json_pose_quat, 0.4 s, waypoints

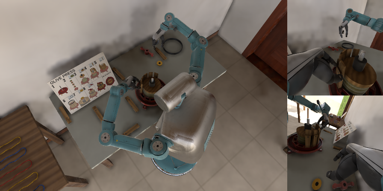R 467 -455 943, -25 20 -95, 63 78 0, 26, tips 15 19 125, 15 75 125, 6 43 74. L 446 -114 917, -55 -40 -73, -58 81 -1, 19, tips 15 -23 125, 15 -70 126, 7 -44 66. Base. Camera 114 457 2107, 20 -39 -90, -88 -48 1
{"right": {"position": [0.467, -0.455, 0.943], "rotation": [0.151, -0.328, -0.931, -0.054], "gripper": 0.026, "thumb": [0.015, 0.019, 0.125], "index": [0.015, 0.075, 0.125], "middle": [0.006, 0.043, 0.074]}, "left": {"position": [0.446, -0.114, 0.917], "rotation": [0.349, 0.283, -0.886, 0.115], "gripper": 0.019, "thumb": [0.015, -0.023, 0.125], "index": [0.015, -0.070, 0.126], "middle": [0.007, -0.044, 0.066]}, "base": [0.000, 0.000, 0.000]}

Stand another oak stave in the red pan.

{"right": {"position": [0.501, -0.533, 0.882], "rotation": [0.068, -0.277, -0.958, -0.021], "gripper": 0.030, "thumb": [0.015, 0.015, 0.125], "index": [0.015, 0.078, 0.125]}, "left": {"position": [0.470, -0.054, 0.963], "rotation": [0.329, 0.290, -0.892, 0.110], "middle": [0.007, -0.042, 0.073]}}
